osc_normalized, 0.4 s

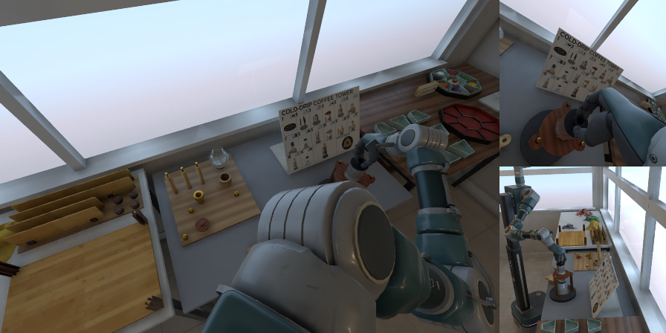R -23 -651 272, 1 2 -100, 57 -82 -1, 19, tips 15 29 124, 24 63 125, 6 63 125, -10 43 56, -22 42 51. Base. Head -61 53. Camera 83 -71 844, 29 -53 -80, -88 -48 0

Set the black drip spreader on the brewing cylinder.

[-0.004, 0.001, 0.000, 0.000, 0.000, 0.000, 0.44, -0.007, -0.090, 0.021, 0.009, 0.063, 0.011, 0.000, 0.066, 0.015, 0.000, 0.000, 0.000, 0.000, 0.000, 0.000, 0.000, 0.000, 0.000, 0.000, 0.000]
